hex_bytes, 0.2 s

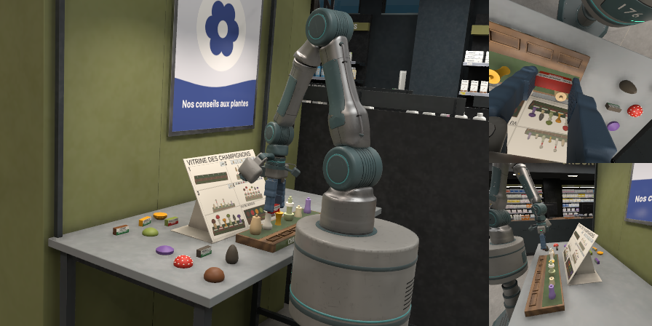R 116 435 1661, -4 100 -5, -53 -6 -85, 55. Base. Camera 569, 1 17 98, 100 -7 0

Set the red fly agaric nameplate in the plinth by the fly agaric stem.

8C465E8F67EE7EC82D810800800800
